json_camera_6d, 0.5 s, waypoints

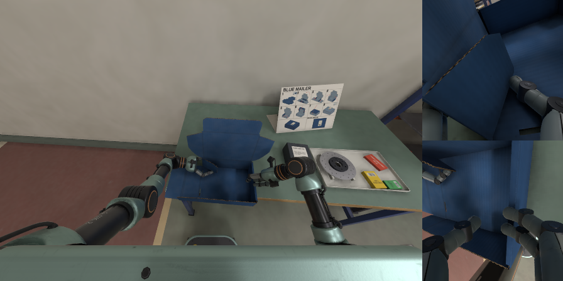R 194 192 660, -48 44 76, 87 32 37, 27, tips 0 -24 146, 12 21 146, -12 18 145. L 2 149 803, 96 17 21, -11 96 -26, 40, tips 0 30 145, 12 -28 147, -12 -26 147. Base. Head 0 52. Camera 1545, 0 -62 -78
{"right": {"position": [0.194, 0.192, 0.660], "rotation": [0.082, -0.843, 0.532, 0.874, 0.317, 0.368], "gripper": 0.027, "thumb": [0.000, -0.024, 0.146], "index": [0.012, 0.021, 0.146], "middle": [-0.012, 0.018, 0.145]}, "left": {"position": [0.002, 0.149, 0.803], "rotation": [0.246, -0.231, -0.941, -0.112, 0.958, -0.264], "gripper": 0.040, "thumb": [0.000, 0.030, 0.145], "index": [0.012, -0.028, 0.147], "middle": [-0.012, -0.026, 0.147]}, "base": [0.000, 0.000, 0.000], "head": [0.000, 0.900]}

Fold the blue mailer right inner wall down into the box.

{"right": {"position": [0.146, 0.185, 0.675], "rotation": [0.036, -0.841, 0.539, 0.868, 0.293, 0.400], "gripper": 0.038, "thumb": [0.000, -0.024, 0.145], "index": [0.012, 0.028, 0.148], "middle": [-0.012, 0.035, 0.150]}, "left": {"position": [-0.054, 0.153, 0.811], "rotation": [0.285, -0.230, -0.931, -0.056, 0.965, -0.255], "gripper": 0.044, "thumb": [0.000, 0.035, 0.146], "index": [0.012, -0.024, 0.147], "middle": [-0.012, -0.027, 0.147]}, "base": [-0.004, -0.024, -0.051], "head": [-0.002, 0.899]}
